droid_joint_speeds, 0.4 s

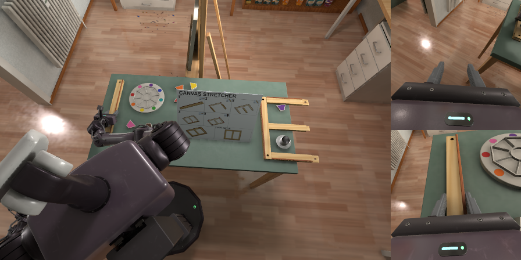R joints 33 -3 -58 41 54 -57 -131, 632 -150 17, 56 -55 -62, -70 -71 0, 40. L joints 17 95 -80 122 23 -11 -112, 401 326 118, 74 -26 -62, -33 -94 0, 52. Torso joints 838. Base. Camera -137 -141 1089, 30 -26 -92, -66 -75 0

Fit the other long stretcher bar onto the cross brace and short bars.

[0.00, 0.00, 0.00, 0.01, 0.01, -0.01, -0.01, 0.73, 0.00, 0.00, 0.00, 0.00, 0.00, 0.00, 0.00, 0.53, 0.000, 0.000, 0.000, 0.000]
